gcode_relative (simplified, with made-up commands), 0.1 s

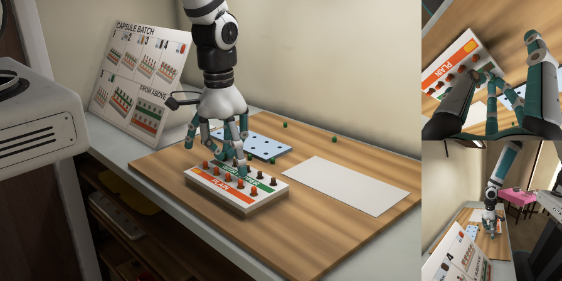R 492 48 55, 0 0 -100, 100 0 0, 7, tips 0 -11 147, 89 -29 145, 7 10 147, -6 9 147, -89 -29 145. Base. Camera 2 -589 451, 53 74 -41, 79 -61 -8

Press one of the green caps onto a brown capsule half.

G91 G1 X0.0 Y0.0 Z-1.9 A0.0 B0.0 C0.0 S0.0
M100 (thumb) 0.0 7.0 -6.0
M100 (index) 2.0 -1.0 -1.0
M100 (middle) -4.0 -6.0 -5.0
M100 (ring) 5.0 -6.0 -6.0
M100 (little) -1.0 0.0 -1.0
